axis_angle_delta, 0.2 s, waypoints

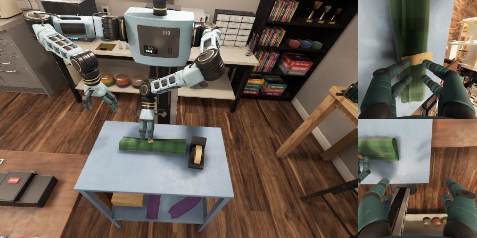R 383 -234 172, 0 0 -100, 0 -100 0, 109, tips 19 -63 131, 19 63 131, -19 63 131, -19 -62 131. L 450 -29 60, 64 0 -77, 77 -1 64, 23, tips 18 17 131, 19 -21 132, -19 -19 132, -19 17 131. Base. Camera 921 107 696, -69 2 -73, -4 100 6

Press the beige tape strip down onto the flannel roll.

right position: 0.0 0.0 0.0; gripper: 11.0; thumb: 0.0 0.0 0.0; index: 0.0 0.1 0.0; middle: 0.0 0.0 0.0; ring: 0.0 0.0 0.0
left position: 0.5 0.5 0.7; rotation: 0.02 1.00 0.00 18.7; gripper: 1.9; thumb: 0.0 0.0 0.0; index: 0.0 0.4 -0.1; middle: 0.0 0.2 0.0; ring: 0.0 0.0 0.0
base: 0.0 0.0 0.0
